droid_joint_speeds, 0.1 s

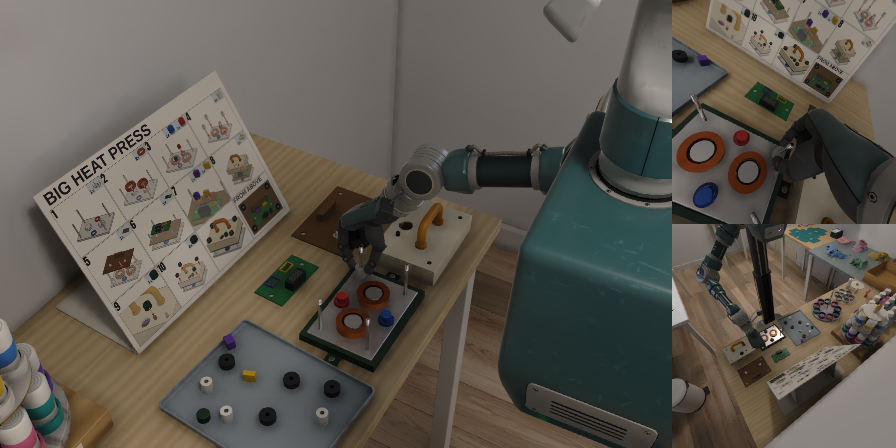R joints -2 50 -14 87 56 -42 10, 463 -356 45, -9 21 -97, 99 -4 -11, 8, tips 15 31 124, 16 62 125, 7 45 63, -10 42 56, -22 41 51. Torso joints 843. Base. Camera 28 541 1024, 35 -66 -66, -88 -47 -1

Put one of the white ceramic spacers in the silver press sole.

[-0.17, 0.19, 0.23, 0.58, -0.29, -0.25, 0.57, 0.85, -0.001, -0.051, 0.001, 0.001, 0.039, 0.001, 0.000, 0.000, 0.021, 0.002, 0.004, 0.012, -0.006, -0.004, 0.010, 0.000, 0.000, 0.000, 0.00]
